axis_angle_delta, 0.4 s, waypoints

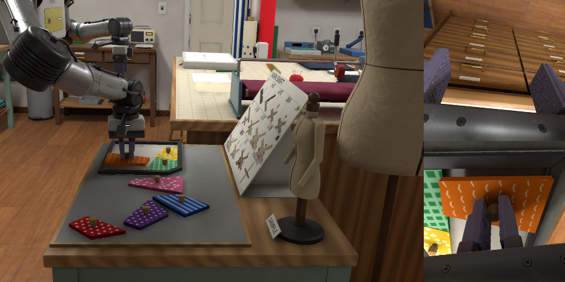R 336 -279 58, 0 0 -100, -98 -18 0, 13. L 243 378 180, 0 0 -100, 0 100 0, 94. Base. Camera 474 -1484 482, 8 95 -30, 100 -7 4

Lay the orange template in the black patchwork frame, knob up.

right position: 0.0 0.0 -0.6; rotation: 0.05 -0.38 -0.92 0.2; gripper: 0.0
left position: 0.0 0.0 0.0
base: 0.0 0.0 0.0
